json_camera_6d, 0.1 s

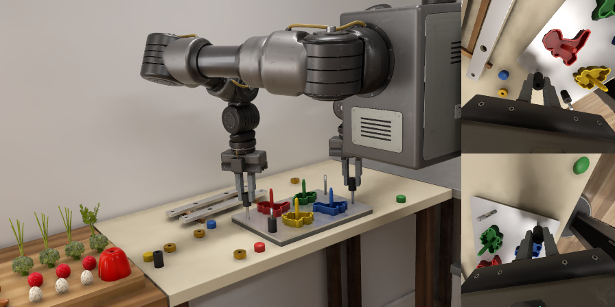R 331 75 1348, 8 97 24, 88 4 -47, 21. L 42 112 1299, 8 97 25, 88 5 -46, 20. Base. Camera 1347, -8 -97 -24
{"right": {"position": [0.331, 0.075, 1.348], "rotation": [0.463, -0.248, 0.851, 0.882, 0.039, -0.469], "gripper": 0.021}, "left": {"position": [0.042, 0.112, 1.299], "rotation": [0.460, -0.253, 0.851, 0.885, 0.046, -0.464], "gripper": 0.020}, "base": [0.000, 0.000, 0.000]}

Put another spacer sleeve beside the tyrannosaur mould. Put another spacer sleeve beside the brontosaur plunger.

{"right": {"position": [0.331, 0.080, 1.350], "rotation": [0.463, -0.248, 0.851, 0.882, 0.040, -0.469], "gripper": 0.013}, "left": {"position": [0.042, 0.116, 1.300], "rotation": [0.461, -0.254, 0.850, 0.884, 0.047, -0.465], "gripper": 0.014}, "base": [0.000, 0.000, 0.000]}
